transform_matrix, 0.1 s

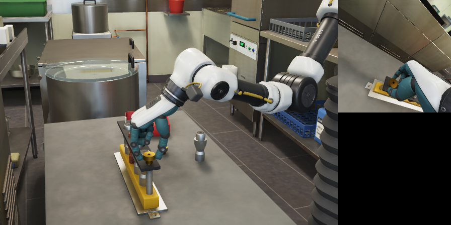R 635 -246 139, 0 0 -100, 88 -48 0, 14, tips 15 26 125, 15 67 126, 6 44 74, -10 40 66, -21 39 59. Base. Camera 1088 447 538, -56 -76 -34, -81 59 0
matrix: 0.484 0.875 -0.002 0.635 0.875 -0.484 -0.001 -0.246 -0.002 -0.001 -1.000 0.139; gripper: 0.014; thumb: 0.015 0.026 0.125; index: 0.015 0.067 0.126; middle: 0.006 0.044 0.074; ring: -0.010 0.040 0.066; little: -0.021 0.039 0.059
base: 0.000 0.000 0.000

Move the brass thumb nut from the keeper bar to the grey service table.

matrix: 0.483 0.876 -0.002 0.635 0.876 -0.483 -0.001 -0.246 -0.001 -0.001 -1.000 0.139; gripper: 0.000; thumb: 0.015 0.030 0.125; index: 0.015 0.061 0.125; middle: 0.006 0.044 0.075; little: -0.021 0.039 0.060
